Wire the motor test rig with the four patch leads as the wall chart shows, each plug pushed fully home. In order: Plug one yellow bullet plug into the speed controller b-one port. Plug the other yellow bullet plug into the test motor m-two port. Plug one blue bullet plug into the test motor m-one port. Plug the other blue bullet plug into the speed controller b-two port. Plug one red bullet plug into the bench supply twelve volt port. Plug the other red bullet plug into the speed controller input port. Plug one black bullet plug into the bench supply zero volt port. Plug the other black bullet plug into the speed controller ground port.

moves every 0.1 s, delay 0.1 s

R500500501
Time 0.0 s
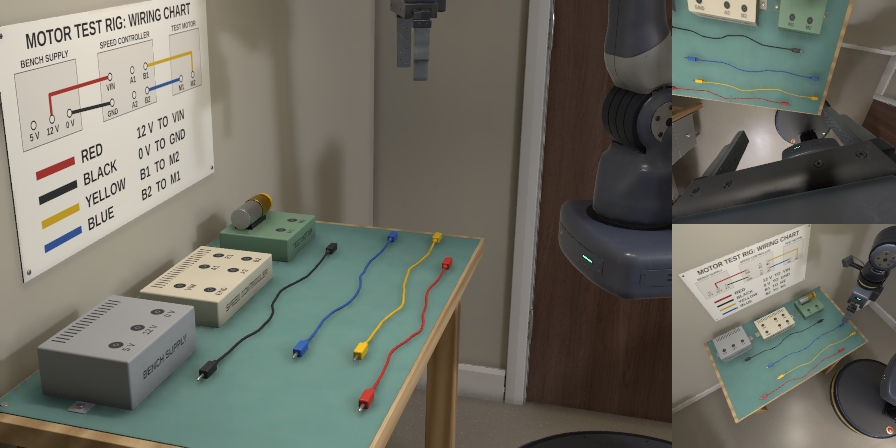C519 R524553581499600500489500599110e604486604

B500504500
B500515500
R501499499 B501529500
B501541500
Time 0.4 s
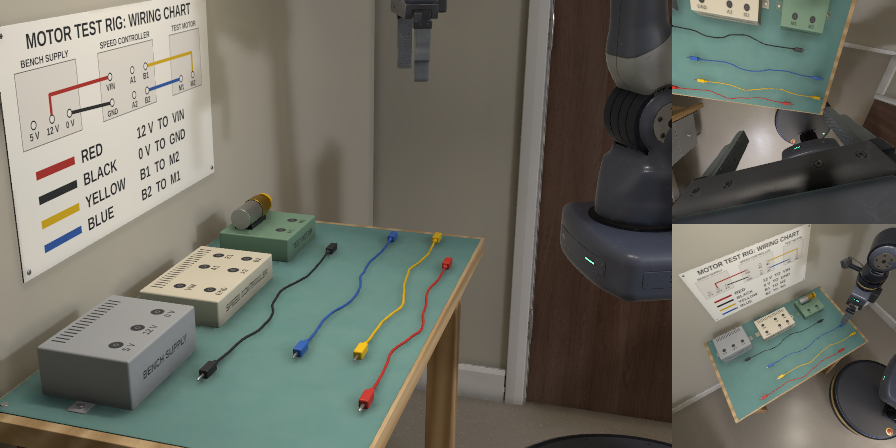C519 R524553575499600500489500599110e604486597

B501551500
B501558499
B501558499
B501556500
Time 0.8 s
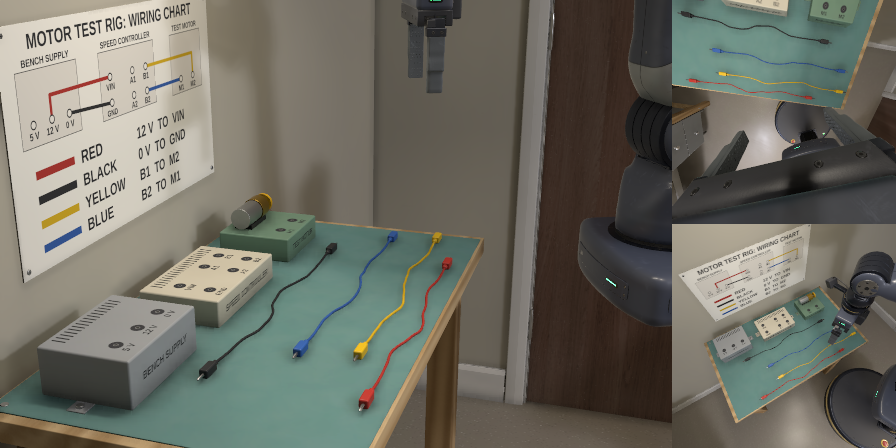C519 R526553554499600500489500599110e606486580

B501552500
B500542500
B500531500
B500517500
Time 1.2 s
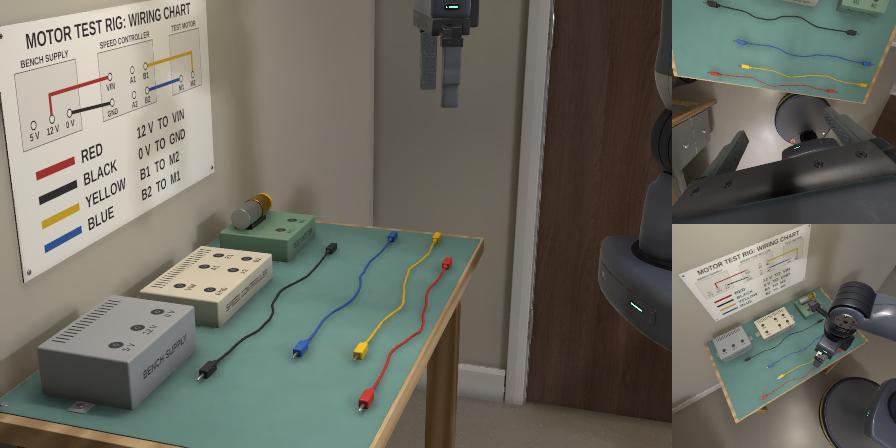C519 R529553533499600501489499599110e608486558

hold
hold
hold
hold
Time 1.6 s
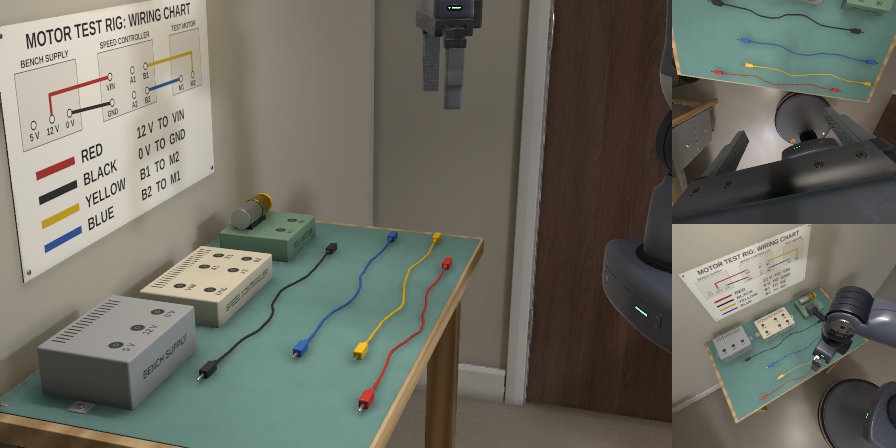C519 R529553531499600500489500599110e609486553

R496507496499503499460
R492515493497507498460
R488522489494514496460
R486526486492521494460
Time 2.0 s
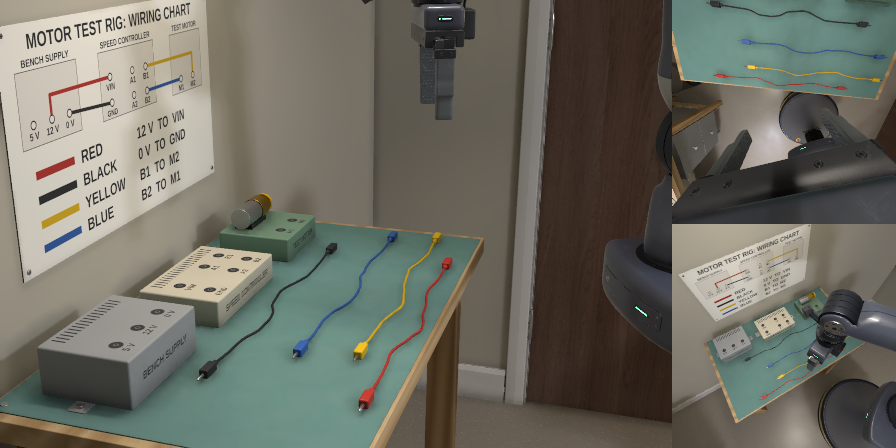C519 R526558528502600497497503600096e606487553

R484529484490526492460
R483531483488530491460
R483531484488531491460
R484531484488531491467
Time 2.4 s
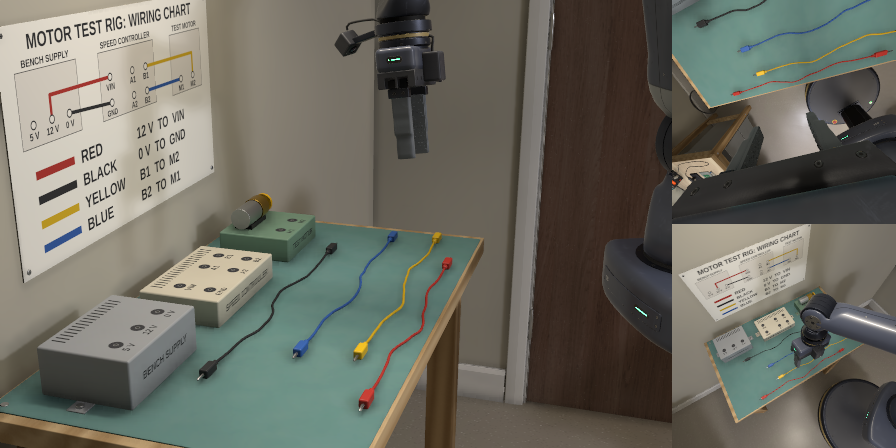C519 R519571521509597479538516591060e594491551

R484531485487531491500
R484532485487531491500
R485532486488530491500
R485533486488531491500
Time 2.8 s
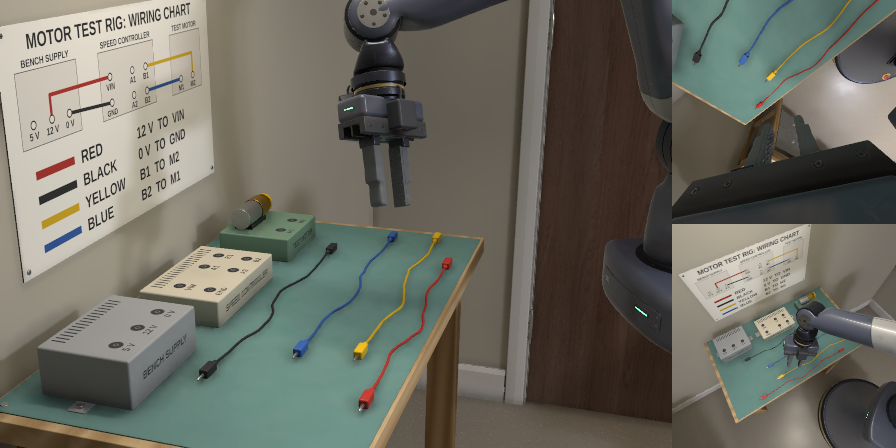C519 R511585514508590457577522559031e583496551

R485534487488531491500
R486534487488531491500
R488534488488531492500
R489535490488531492500
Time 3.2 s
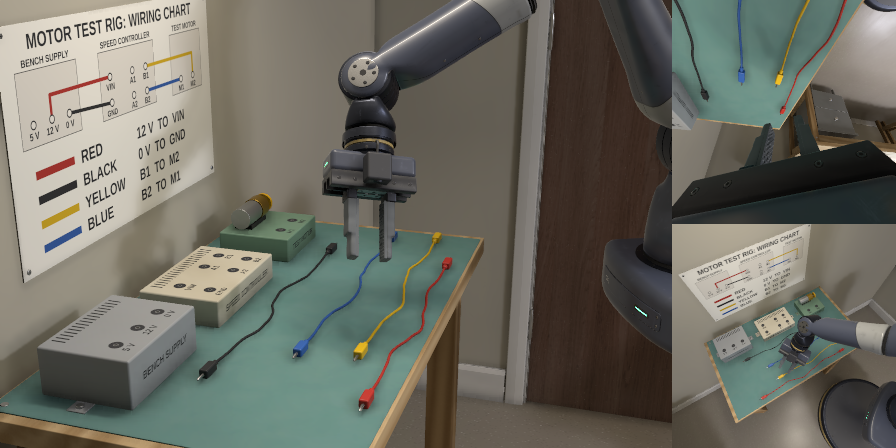C519 R505600508496580440598516514031e574502551

R490532493489527493500
R492529495491523494500
R496525497494516496500
R498520498496510497500
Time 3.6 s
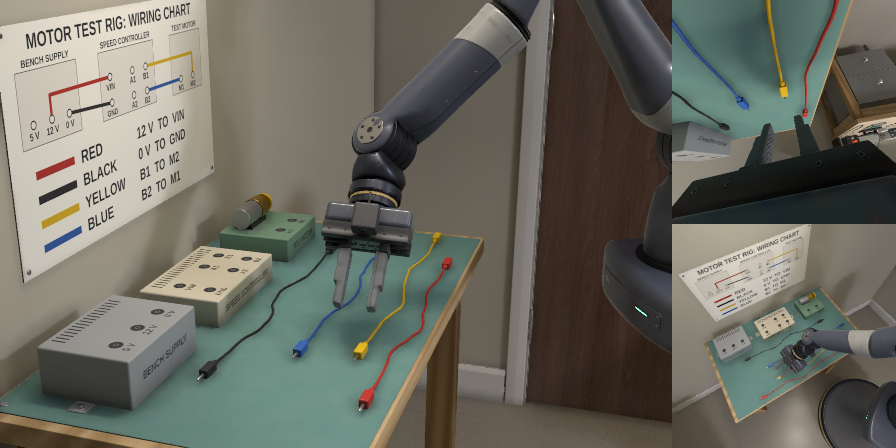C519 R500615505478572434596503472031e565509550

R499514499498506498500
R500508500499503500500
hold
R501500500
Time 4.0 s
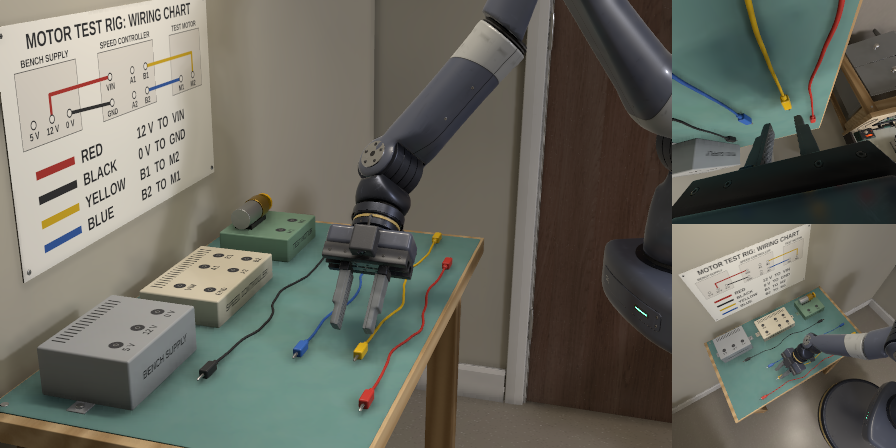C519 R500620504475570433594501467031e563511550

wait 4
R501498501
hold
hold
hold
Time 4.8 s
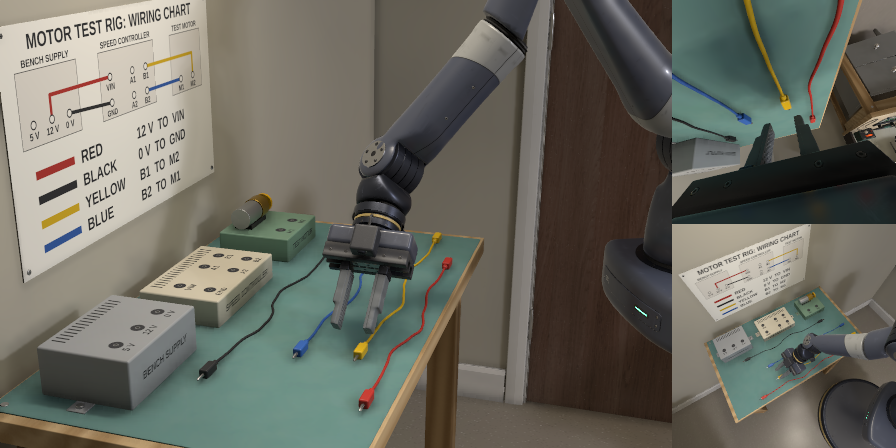C519 R500620504475570433594501467031e563511550

R503503501500500499491
R506506500
R507507500500499499500
R506507500
R504510500
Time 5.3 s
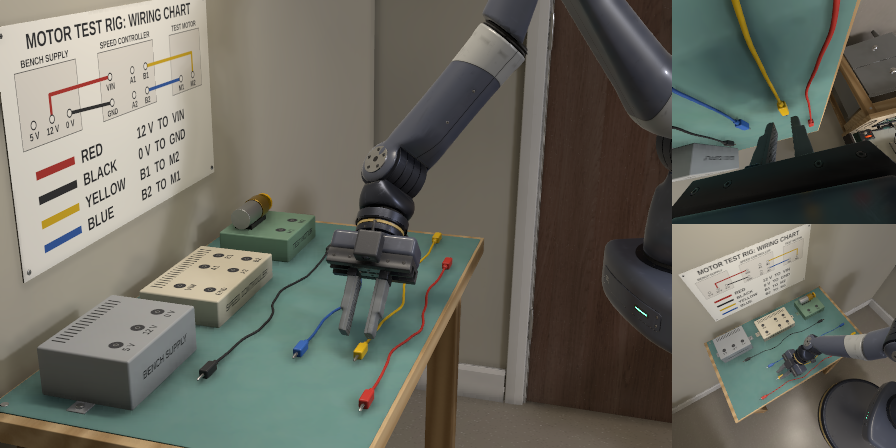C519 R502622504477571433594500467022e562512550

R502511500
R501509501
R501504501
hold
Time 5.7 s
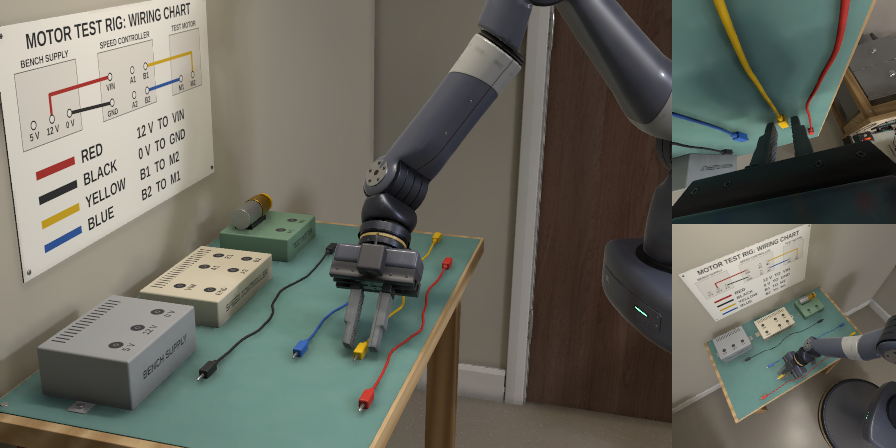C519 R502626504477571433595500468022e560514549

R501500500
R501500500500500500478
hold
hold
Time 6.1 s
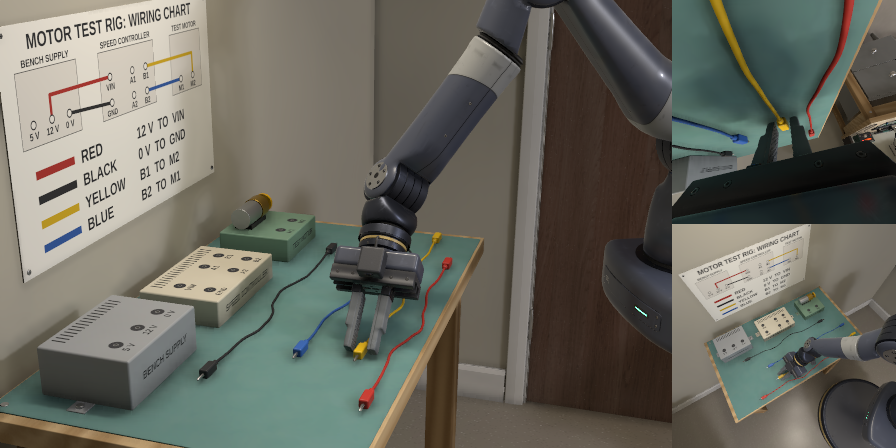C519 R503627504477571433595500468015e560514549

hold
hold
hold
R499490502501499500500
R498481504504498501500
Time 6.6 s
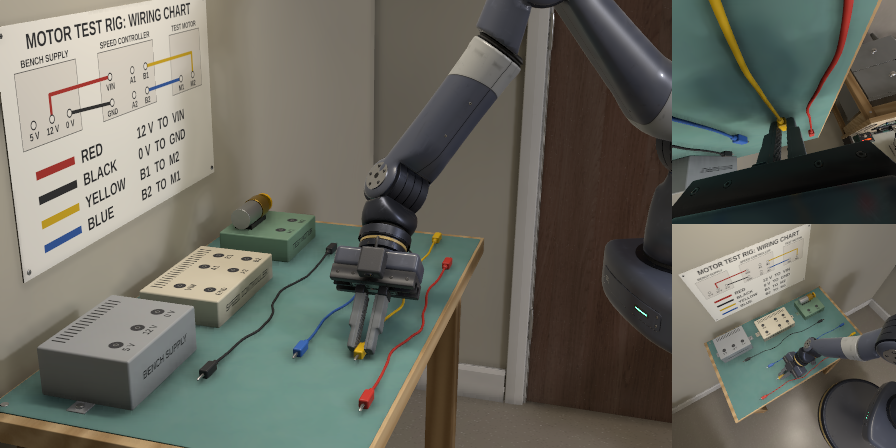C519 R503627504477571433595500468011e560514549

R494474509509496502500
R490472514514493503500
R484472521519490504500
R479475526522488504500
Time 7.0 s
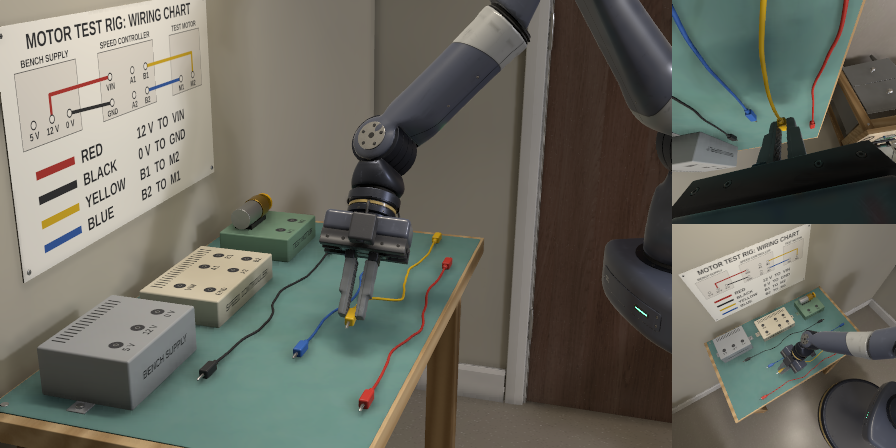C519 R499616509480580444597508476011e566508550

R474478532526487505500
R471480536528487506500
R469483539529486506500
R468487541529486506500
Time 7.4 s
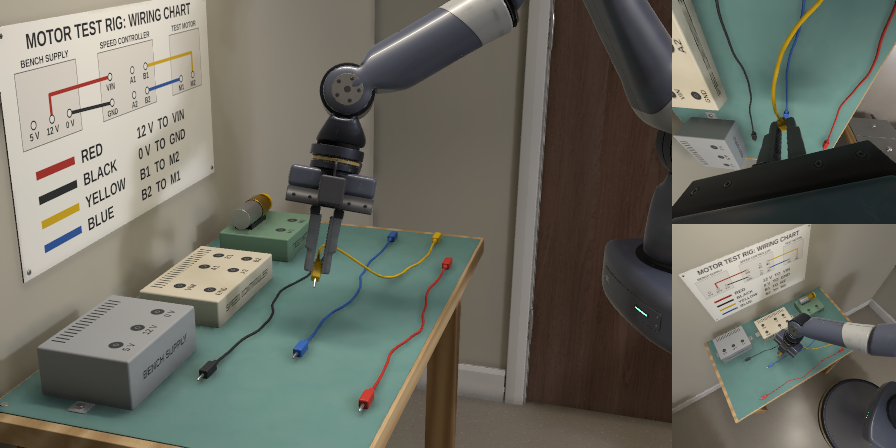C519 R487606523481595475598520502011e568506549

R469491541528486506500
R468493541529485506500
R468496541529485506500
R467498542530485506500
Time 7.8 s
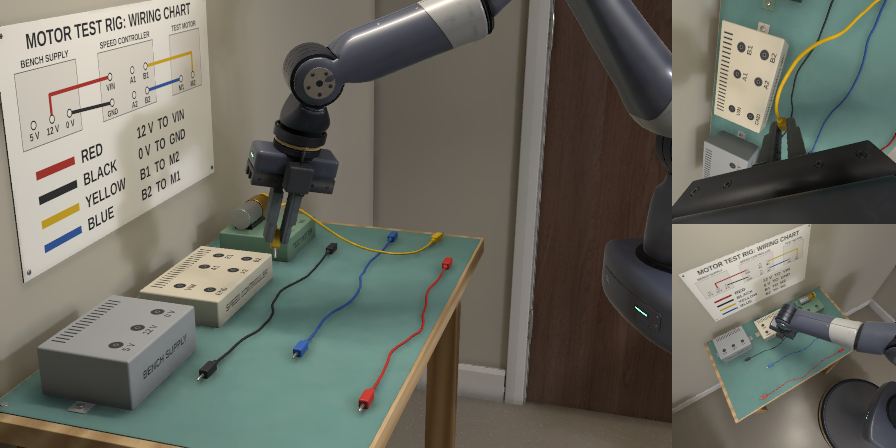C519 R473602541475596512593521532011e564511547

R468500542529485506500
R469503541529485506500
R472507536525487506500
R476511530520490505500
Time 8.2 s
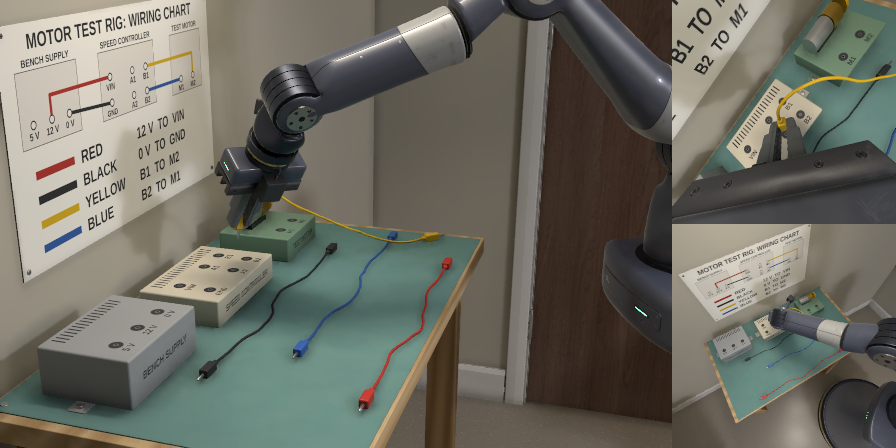C519 R458602559461581544582509557011e557518546

R484514522513493503500
R490515514508496501500
R495511509504498500500
R498507505502499500500
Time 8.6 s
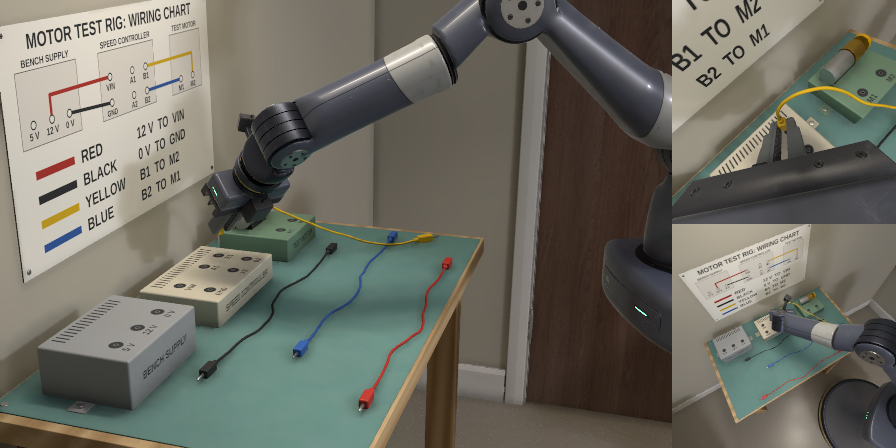C519 R451608567454571554576500565011e552525547

hold
hold
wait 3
R502500501
hold
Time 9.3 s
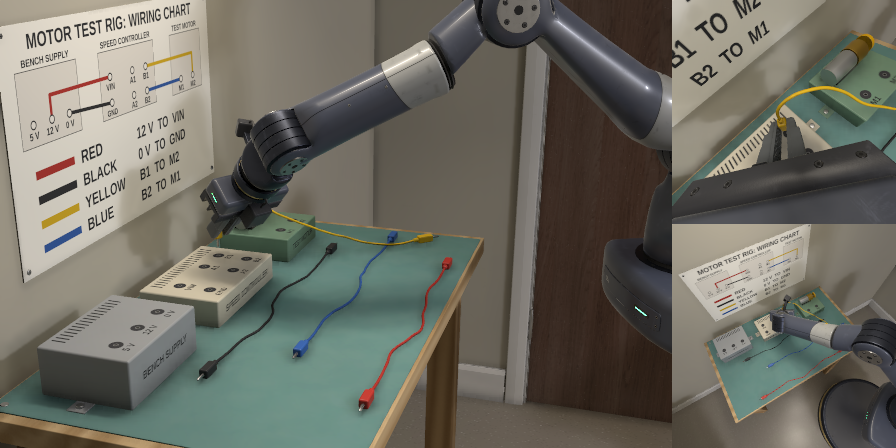C519 R451609568454570554576500565011e551527547

hold
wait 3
R500502499500500501500
R500505498500500502500
R501505498
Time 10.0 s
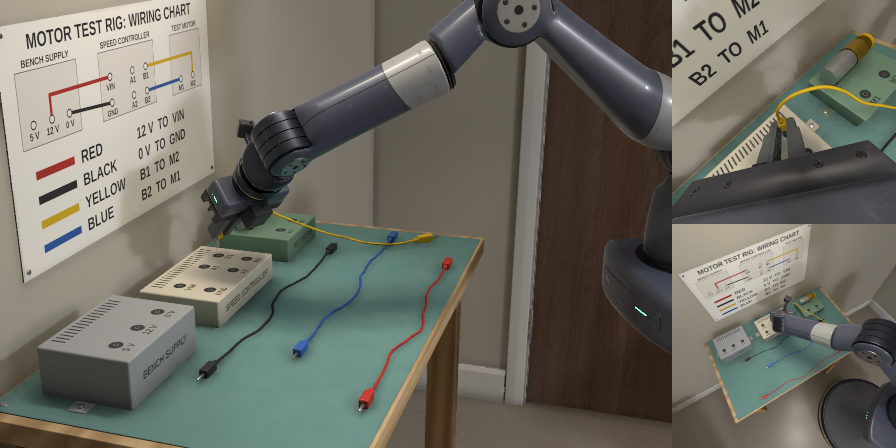C519 R451609568453570554576500565011e550527547

R501503499
R501503500
R501504501
R501504501
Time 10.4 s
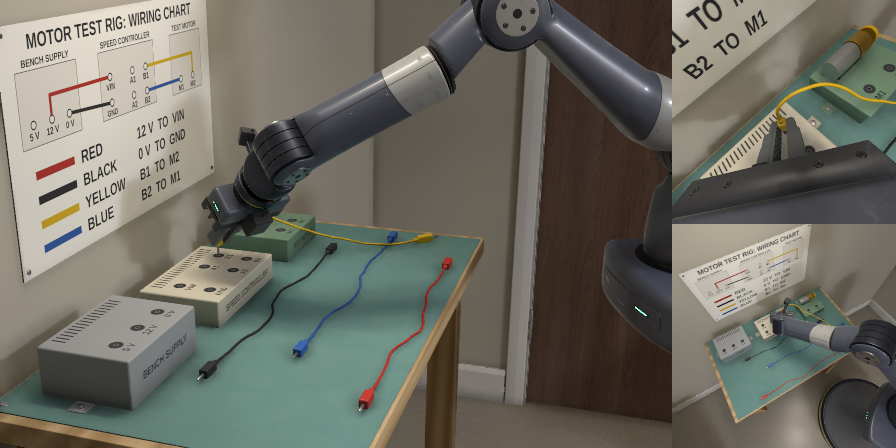C519 R451612567453570554576501565011e550528546

R501504501
hold
hold
hold
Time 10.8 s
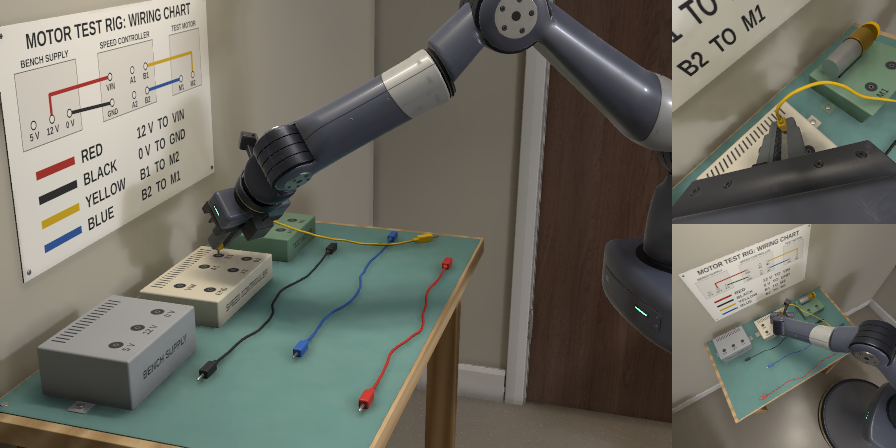C519 R451613567452569554576501565011e550528546

R500506501
R500509501
R499511502
R499512503
R498511503
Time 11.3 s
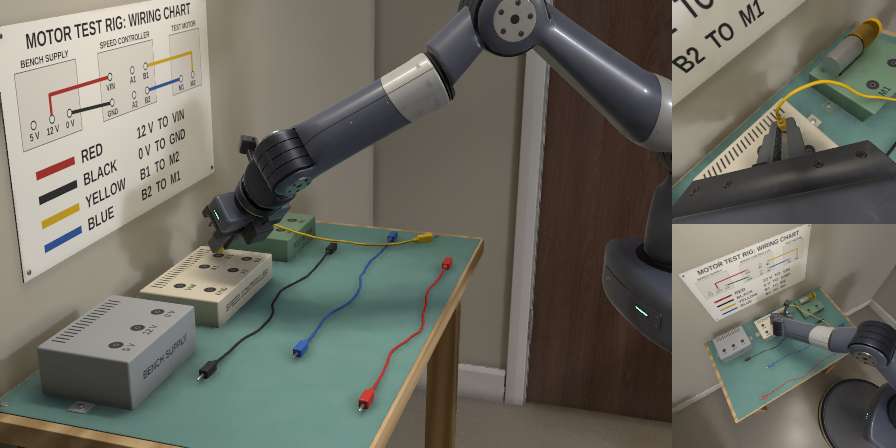C519 R451615567452569555576501565011e549530546

R499507503
R500503501
R501498500
R502497500
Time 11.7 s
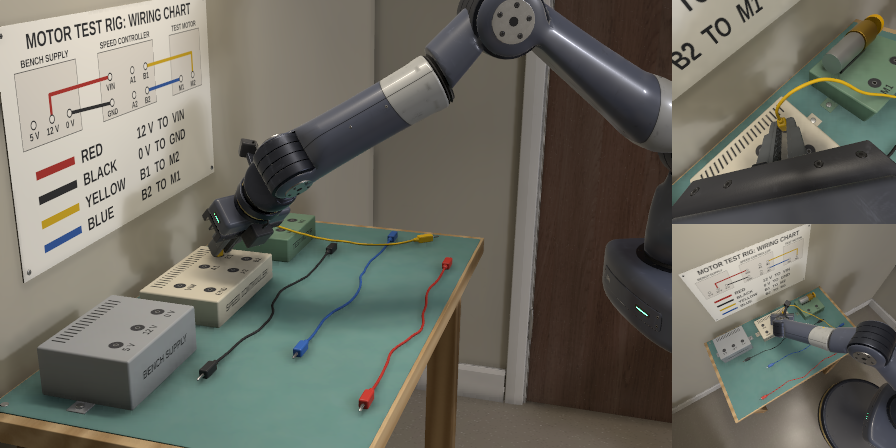C519 R451616567452569554576501565011e549530546

hold
hold
R501498500500500500513
R501499500
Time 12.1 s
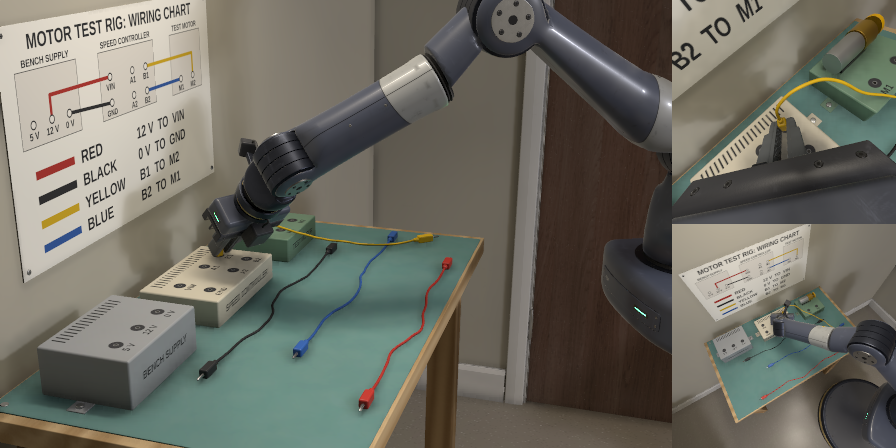C519 R451616567453570554576501565011e549529546

hold
R501501501
hold
hold
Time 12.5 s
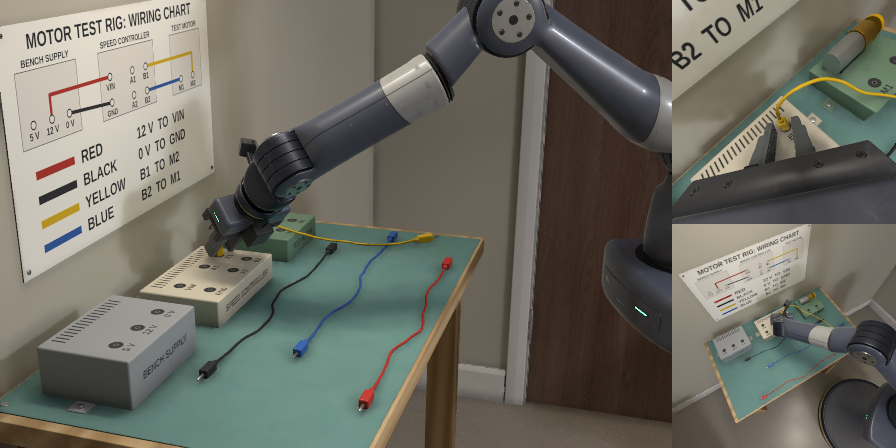C519 R451616567453570554576501565024e549530546

hold
hold
R505493496500500500507
R510486491
R519477491500498497500
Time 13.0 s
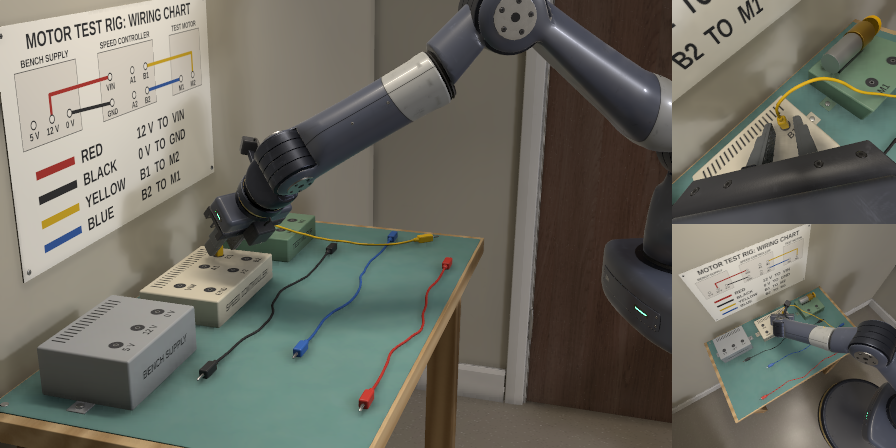C519 R452614566453570554576501565031e549529546

R527471495499495493500
R535473505497491486500
R541481515495488479500
R543488522494486475500
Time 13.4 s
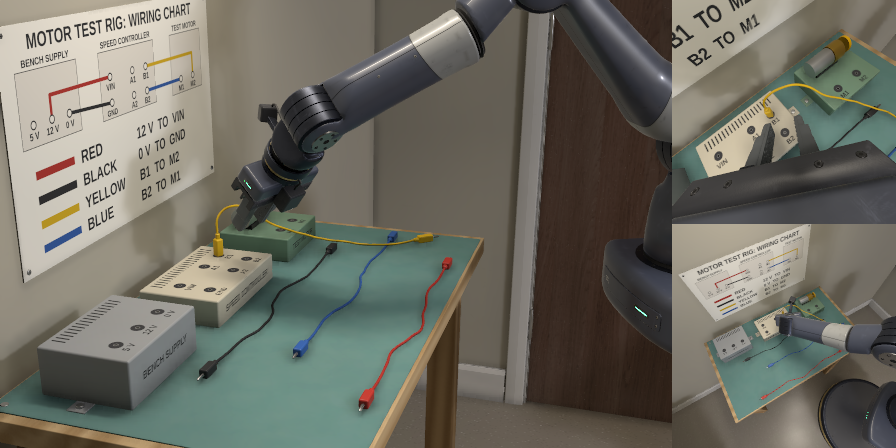C519 R465603566459578548568491573031e559516547

R544492524494485474500
R545495526494484473500
R546497528494483473500
R547500529494483472500
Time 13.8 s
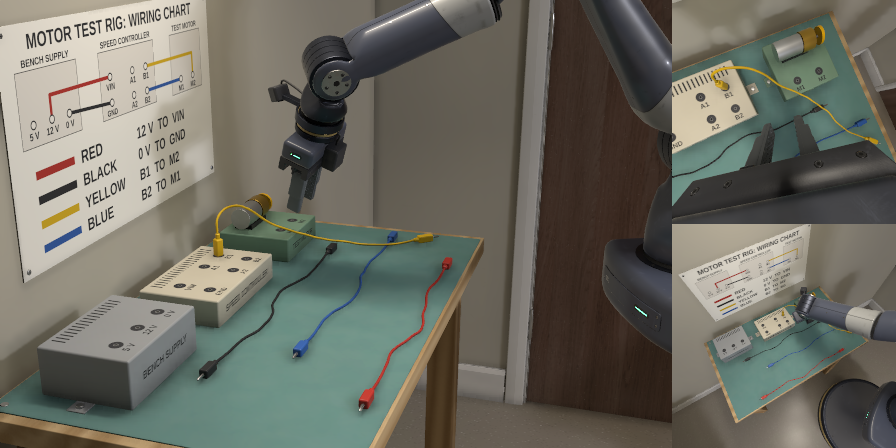C519 R485600576483593533543476587031e567506556

R546502529494484472500
R545504530494484472500
R545506530495483472500
R545508531495483471500
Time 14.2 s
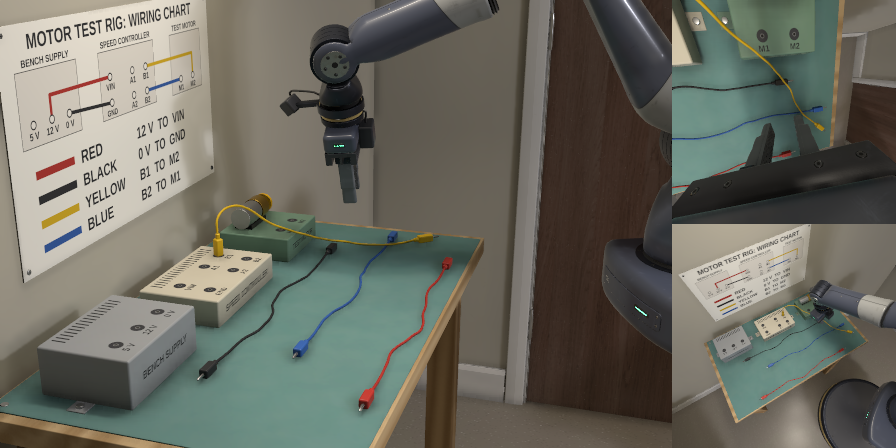C519 R504601588515596525509474596031e569505564

R545511531494483471500
R543515530494484472500
R541518529495484472500
R534521524496486476500
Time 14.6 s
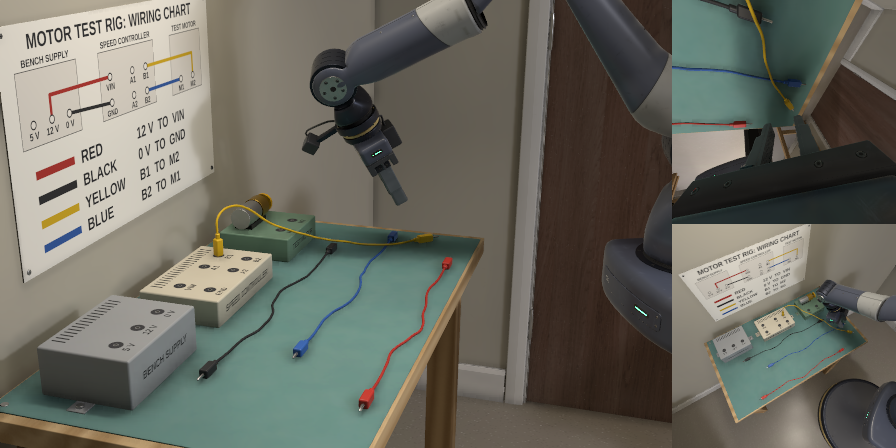C519 R523607601547585524475486596031e564510571

R528523520497488481500
R518521513498492488500
R510519507499496493500
R505514503
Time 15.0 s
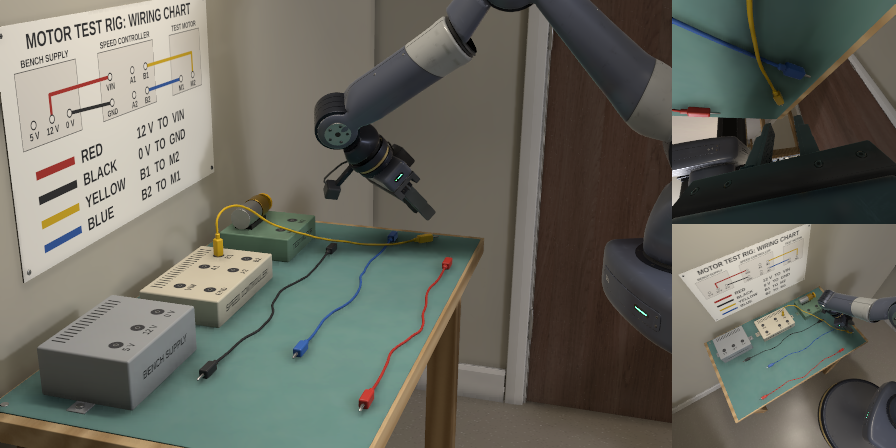C519 R533617608563572529459499591031e558518576

R503508502500499499500
hold
hold
hold
